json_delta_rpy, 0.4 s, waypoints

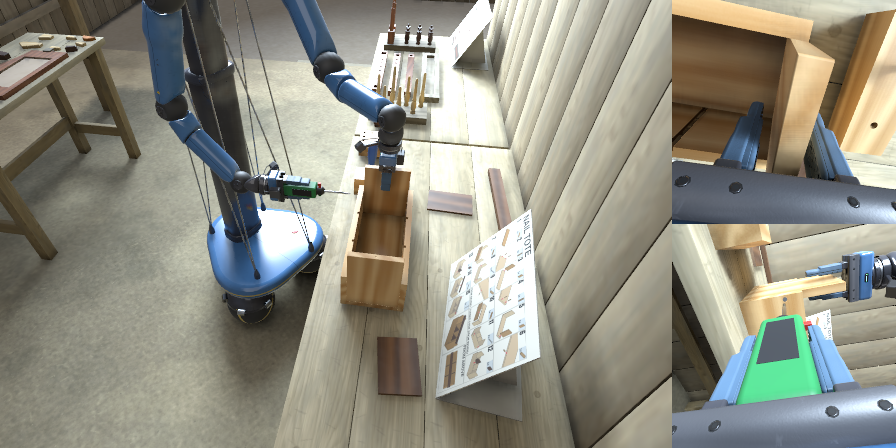R 403 -75 85, 86 51 -1, 0 1 100, 46. L 626 54 147, 0 0 -100, -50 87 0, 40. Base. Camera 1188 -861 993, -46 55 -69, 77 64 -1

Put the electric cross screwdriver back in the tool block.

{"right": {"position": {"x": -23.1, "y": -0.7, "z": 7.9}, "rotation": {"roll": -1.5, "pitch": -1.2, "yaw": 2.7}, "grip": 0.39}, "left": {"position": {"x": -4.3, "y": 7.7, "z": 86.0}, "rotation": {"roll": -2.5, "pitch": -5.5, "yaw": -1.8}}}
